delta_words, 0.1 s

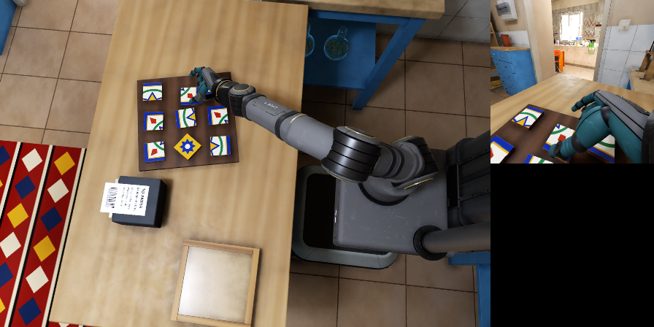R -156 955 475, -68 74 -3, -5 0 100, 45, tips 13 0 105, 13 79 106, 5 37 63. Base. Camera 1032, -1 97 26, 100 1 0

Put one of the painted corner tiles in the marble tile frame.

R right 40 down 5 near 34 ccw 2 close 1t500500500m500500500 B500500500
